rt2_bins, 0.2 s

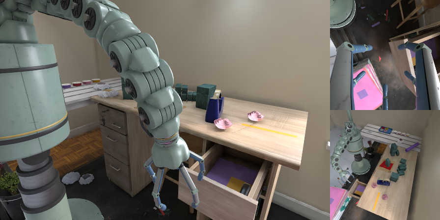R 211 -549 122, 30 2 -95, 30 -95 8, 128, tips 0 -70 191, 67 -22 191, 41 57 191, -41 57 191, -67 -22 191. Camera -150 -786 523, 73 58 -34, 62 -78 0

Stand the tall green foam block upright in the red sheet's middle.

0 132 125 107 128 128 128 77 128 128 128 128 128 128 128 128 128 128 128 128 128 128 128
